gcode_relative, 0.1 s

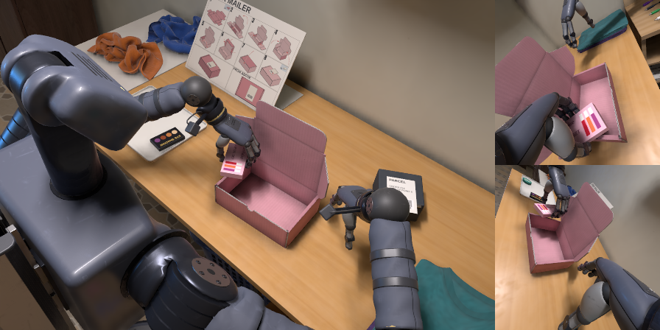R 499 -223 944, 2 2 -100, 62 79 3, 96, tips 15 -12 123, 21 105 124, 4 106 125, -13 106 122, -28 104 102. L 482 102 909, 0 1 -100, -54 84 1, 53, tips 15 -10 124, 21 -79 126, 4 -79 125, -12 -78 122, -28 -75 109. Base. Camera -92 -463 1752, 51 46 -73, 70 -71 4

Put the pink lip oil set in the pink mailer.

T2 G91 G1 X2.4 Y-21.1 Z-0.2 A0.1 B-0.2 C-4.2 S38.7
